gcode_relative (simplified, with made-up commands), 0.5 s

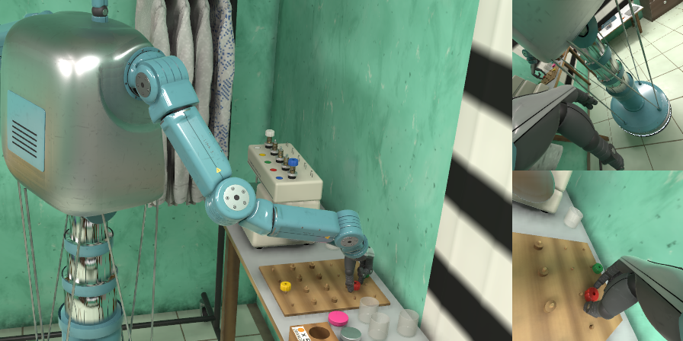R 414 -557 785, 0 0 -100, 99 14 0, 18, tips 14 24 125, 15 70 126, 7 44 75. L 127 262 829, -1 9 -100, 8 99 9, 96, tips 15 12 123, 21 -106 124, 4 -106 125. Base. Camera -889 -1500 1752, 64 65 -40, 73 -68 6

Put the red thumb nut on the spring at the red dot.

T1 G91 G1 X0.0 Y0.0 Z0.0 A0.0 B0.0 C0.0 S0.0
T1 M100 (thumb) 0.2 9.8 -2.6
T1 M100 (index) 0.9 -10.4 -2.5
T1 M100 (middle) 0.0 -0.1 -3.2
